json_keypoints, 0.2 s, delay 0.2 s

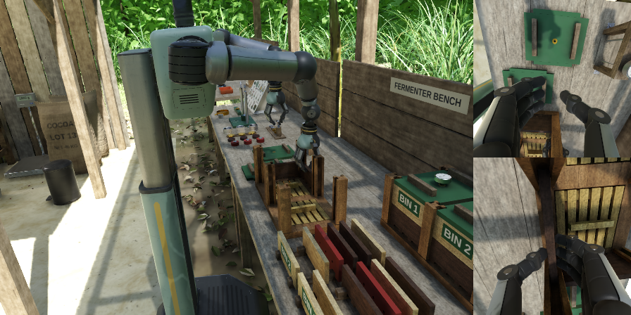R 473 112 100, -8 -2 -100, -99 -10 8, 11, tips 0 -16 144, 23 13 146, 0 13 146, -23 13 146. L 405 433 218, 0 1 -100, 99 10 0, 24, tips 0 22 145, 23 -20 147, 0 -20 147, -23 -20 147. Base. Camera 152 -1165 690, 2 93 -38, 99 -6 -8
{"right": {"points": [482.0, 114.9, 219.8, 488.1, 113.6, 99.0, 457.5, 110.7, 101.4], "thumb": [0.0, -15.8, 144.1], "index": [23.0, 12.7, 146.4], "middle": [0.0, 12.8, 146.4], "ring": [-23.0, 12.8, 146.0]}, "left": {"points": [404.6, 432.0, 338.3, 426.7, 435.2, 218.3, 383.0, 430.6, 218.2], "thumb": [0.0, 21.8, 144.9], "index": [23.0, -19.8, 146.7], "middle": [0.0, -19.8, 146.7], "ring": [-23.0, -19.9, 146.8]}, "base": [0.0, 0.0, 0.000]}

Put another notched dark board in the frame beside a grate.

{"right": {"points": [481.8, 116.4, 235.7, 490.6, 115.4, 114.6, 454.3, 111.9, 117.5], "thumb": [0.0, -19.0, 144.2], "index": [23.0, 16.1, 146.4], "middle": [0.0, 16.2, 146.5], "ring": [-23.0, 16.3, 146.1]}, "left": {"points": [404.6, 432.2, 338.2, 426.5, 435.4, 218.3, 383.2, 430.9, 218.2], "thumb": [0.0, 21.7, 144.9], "index": [23.0, -20.6, 146.8], "middle": [0.0, -20.6, 146.8], "ring": [-23.0, -20.6, 146.8]}, "base": [0.1, 0.0, 0.000]}
